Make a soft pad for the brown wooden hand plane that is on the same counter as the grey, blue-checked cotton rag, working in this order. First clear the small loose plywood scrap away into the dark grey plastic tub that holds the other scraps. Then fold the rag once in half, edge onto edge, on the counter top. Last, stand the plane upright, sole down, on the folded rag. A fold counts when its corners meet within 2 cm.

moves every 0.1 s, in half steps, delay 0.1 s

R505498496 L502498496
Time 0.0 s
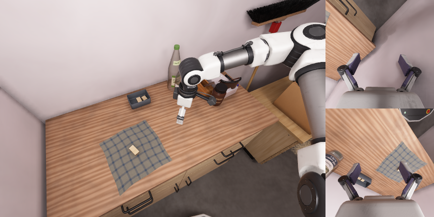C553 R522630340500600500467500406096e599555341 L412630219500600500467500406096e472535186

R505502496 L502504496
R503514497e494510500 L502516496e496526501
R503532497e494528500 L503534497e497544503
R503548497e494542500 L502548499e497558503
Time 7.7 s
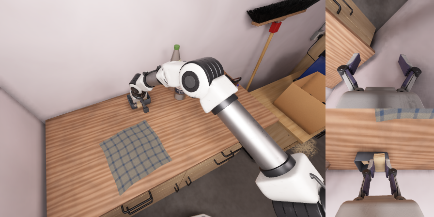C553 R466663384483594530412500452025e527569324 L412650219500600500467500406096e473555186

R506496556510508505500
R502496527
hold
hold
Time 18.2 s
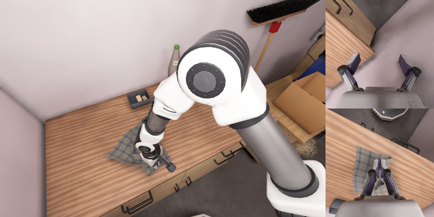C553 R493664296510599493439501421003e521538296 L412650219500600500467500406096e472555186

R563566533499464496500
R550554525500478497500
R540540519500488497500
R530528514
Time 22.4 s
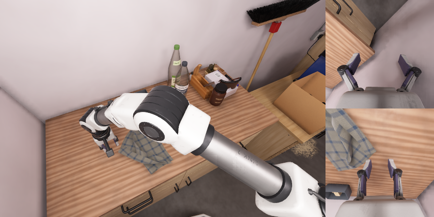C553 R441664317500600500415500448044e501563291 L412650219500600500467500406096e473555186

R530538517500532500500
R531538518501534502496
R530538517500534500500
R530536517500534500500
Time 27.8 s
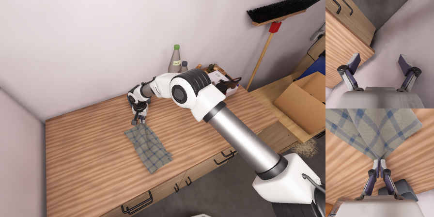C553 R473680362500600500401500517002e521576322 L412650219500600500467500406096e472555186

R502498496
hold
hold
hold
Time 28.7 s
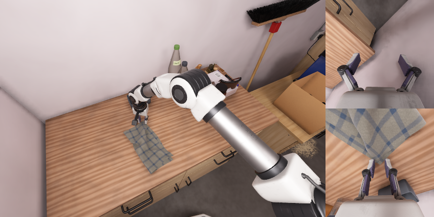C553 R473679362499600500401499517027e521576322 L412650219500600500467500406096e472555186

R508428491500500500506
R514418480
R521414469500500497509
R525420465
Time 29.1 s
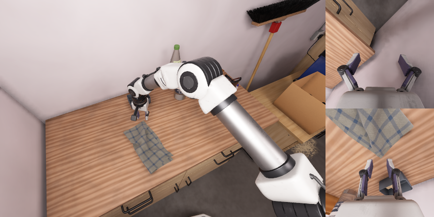C553 R474666360499600500401499516040e526566322 L412650219500600500467500406096e472555186

R527428464499500498504
R522446471
R516464479
R510482487
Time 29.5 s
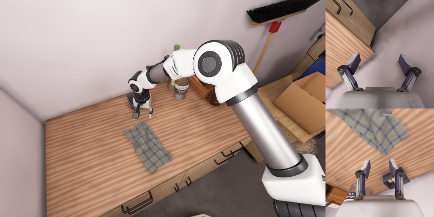C553 R478654355499600500401499516050e534553321 L412650219500600500467500406096e472555186

R505492493
hold
hold
hold
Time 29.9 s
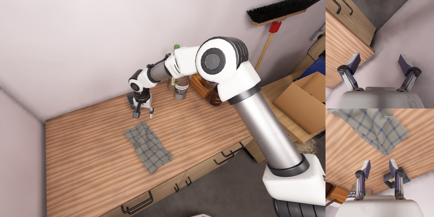C553 R479652354500600500401500516050e535552321 L412650219500600500467500406096e472555186

hold
hold
R502496496
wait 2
R510502487500490500503
R517506477499480498495
R529512463497464497500
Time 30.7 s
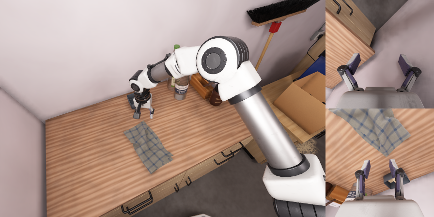C553 R480653353500600499401500512052e536551321 L412650219500600500467500406096e472555186

R536516453496452495494
R544520447496444495500
R545522445496440495496
R546522443496438495500
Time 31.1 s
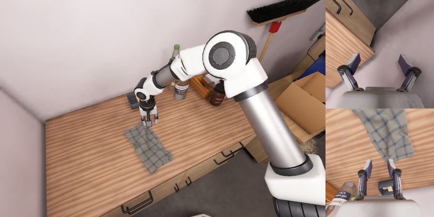C553 R487656344503600498402503480038e539549322 L412650219500600500467500406096e472555186

R546522443495438494496
R546522443495440494500
R547524444493440495497
R545522445493440495500
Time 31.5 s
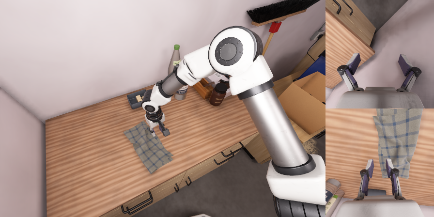C553 R495661334507600497419505442031e542547322 L412650219500600500467500406096e472555186

R545522445493440495500
R544520444493440495500
R544520444493440495500
R544520447493442495500
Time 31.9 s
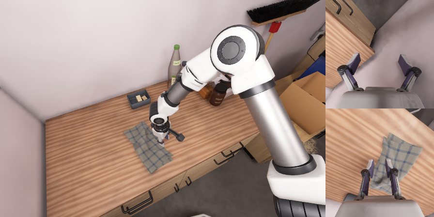C553 R504666324511599497449503414030e543547322 L412650219500600500467500406096e472555186

R539518453493448495500
R530514464495460497500
R522508473496474498500
R513504484497486500500
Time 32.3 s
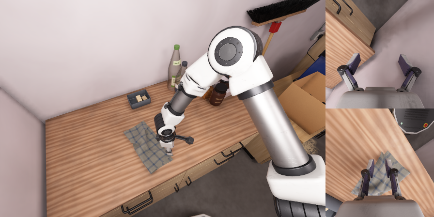C553 R510670316515599498477501403030e541547322 L412650219500600500467500406096e472555186

hold
R503498497
hold
hold
R502508499501500504500
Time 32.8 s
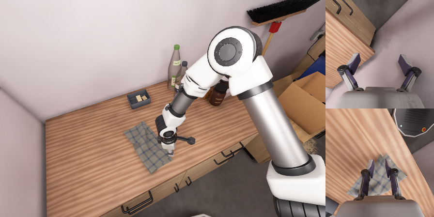C553 R512670315515599497484500401030e541547322 L412650219500600500467500406096e472555186

R502518499503498510500
R502530496503496516500
R500534494504494520500
R502534493503496519500
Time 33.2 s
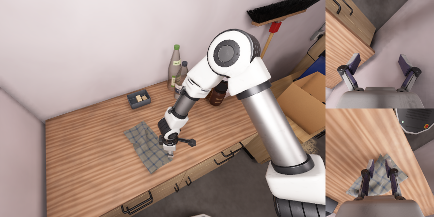C553 R512675315508600499485500401030e542550324 L412650219500600500467500406096e472555186

R502532493502498514500
R502528496
R500522497
R502512499
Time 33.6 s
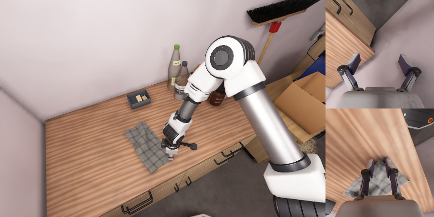C553 R511681314500600500487500401030e543555327 L412650219500600500467500406096e472555186

R502504496501498502490
hold
R502498496500500500490
R499498498500500500490
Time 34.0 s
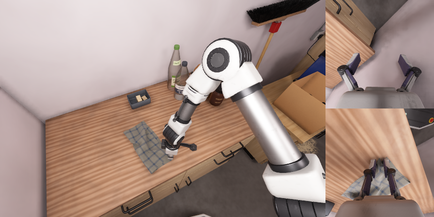C553 R511682314500600500488500401017e541556327 L412650219500600500467500406096e472555186

R499498498500500500492
R499498498500500500495
hold
R500500497
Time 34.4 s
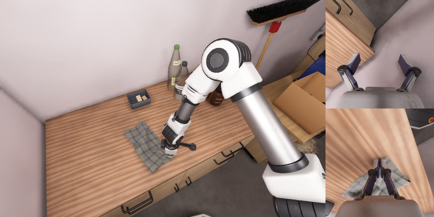C553 R511682314500600500487500401003e541556327 L412650219500600500467500406096e472555186

hold
hold
hold
R501486486
R502476475
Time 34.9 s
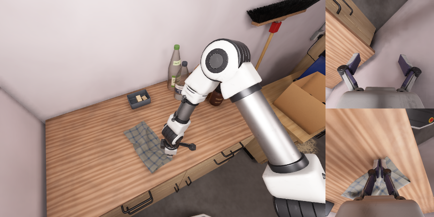C553 R510683314500600500488500401003e540556327 L412650219500600500467500406096e472555186

R501484467
R502502469
R502508477
R502504490500500500521
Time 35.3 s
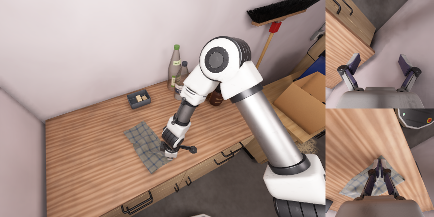C553 R510680310500600500488500401003e537553323 L412650219500600500467500406096e472555186

R503500497
hold
hold
hold
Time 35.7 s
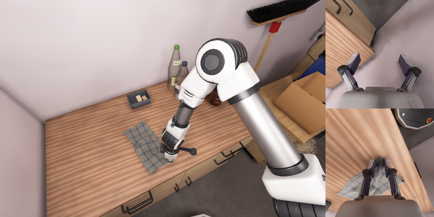C553 R510681309500600500488500401024e536553323 L412650219500600500467500406096e472555186

hold
R502496496
R503482497
R503462497501500502508
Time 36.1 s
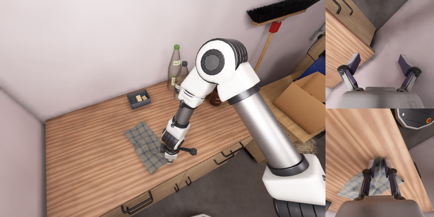C553 R510681309500600500488500401024e536553322 L412650219500600500467500406096e472555186

R503438500500504503500
R503422503501508504527
R503414510502512509500
R505416515503514513516
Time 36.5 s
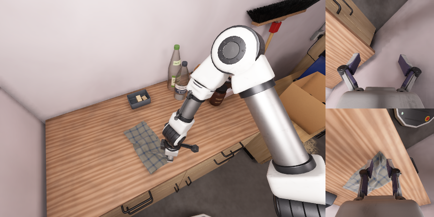C553 R510671310498600500485500401044e546547324 L412650219500600500467500406096e472555186

R503432516503514513500
R502452512502512509500
R501476504
hold
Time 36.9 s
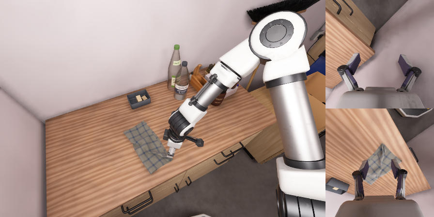C553 R511658312490600502477500403060e565544328 L412650219500600500467500406096e472555186

R500498497
hold
hold
hold
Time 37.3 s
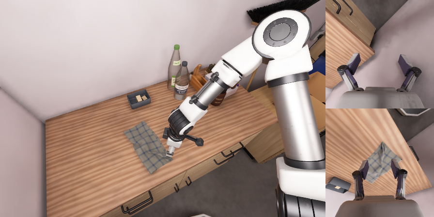C553 R510656313490599502476500403060e566543328 L412650219500600500467500406096e472555186

hold
R502498499
hold
hold
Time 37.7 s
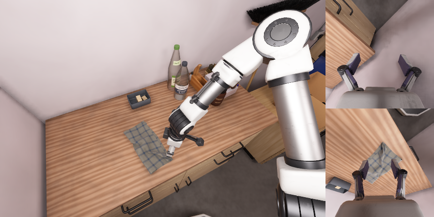C553 R510656313490599502476500403060e566543328 L412650219500600500467500406096e472555186

R503500497
hold
hold
R507494515502504499503
